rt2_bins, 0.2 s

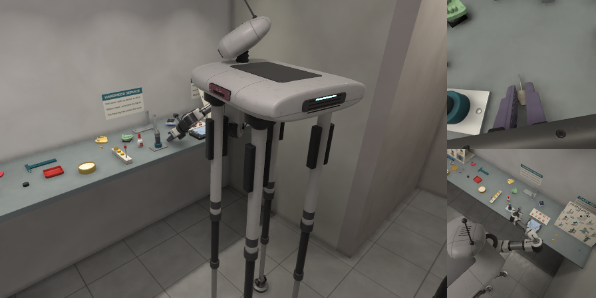R 691 136 867, 65 33 -69, 45 -89 -1, 13. Base. Camera -813 691 1595, 76 -47 -45, -52 -85 1

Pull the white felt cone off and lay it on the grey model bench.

0 128 128 128 129 128 128 255 128 128 128
